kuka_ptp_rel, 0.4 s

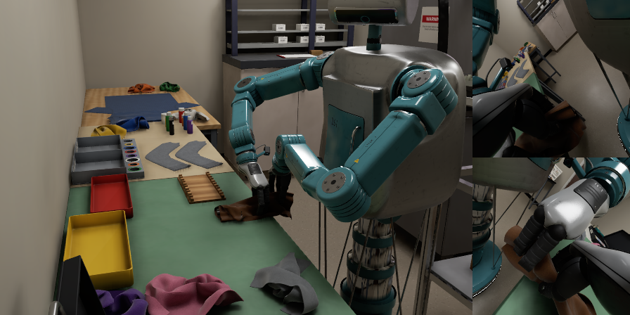R joints 71 48 -99 115 83 -38 -32, 340 -93 19, 0 3 -100, -4 100 3, 25, tips 16 28 124, 21 68 125, 4 68 125. L joints 54 14 -84 113 48 -63 4, 275 -96 41, 0 0 -100, -1 100 0, 10, tips 16 -34 125, 21 -59 125, 4 -60 125. Torso joints 342. Base. Camera 764 1114 589, -27 -91 -31, -96 28 0

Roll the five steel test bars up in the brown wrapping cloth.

R: GRIP(10.2)
R: SET_thumb({thumb_x -0.8, thumb_y -2.4, thumb_z 1.4})
R: SET_index({index_x 0.3, index_y 1.7, index_z 0.7})
R: SET_middle({middle_x -0.2, middle_y 1.4, middle_z 0.4})
L: PTP_REL {A1 -0.45, A2 0.01, A3 -0.32, A4 -0.30, A5 -0.51, A6 0.40, A7 -0.13}
L: GRIP(23.3)
L: SET_thumb({thumb_x -1.1, thumb_y 4.8, thumb_z -0.2})
L: SET_index({index_x 0.4, index_y -3.0, index_z 0.0})
L: SET_middle({middle_x 0.0, middle_y -2.6, middle_z 0.0})
